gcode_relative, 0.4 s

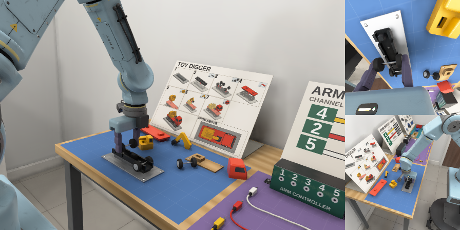R 509 157 56, 1 -1 -100, 100 -2 1, 53. Camera 27 -362 372, 75 59 -30, 64 -77 7

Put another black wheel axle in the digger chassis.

G91 G1 X-0.3 Y-1.1 Z-19.6 A0.0 B0.0 C0.0 S43.0
